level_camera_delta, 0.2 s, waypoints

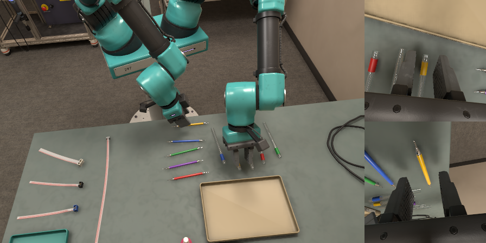R -20 671 522, 40 92 4, -9 -1 100, 38. L 151 668 362, 9 87 -49, -98 0 -17, 27. Camera 719, -3 80 60, 100 4 0

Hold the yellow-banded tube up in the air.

R500500500500501500500 L499511499500500500500
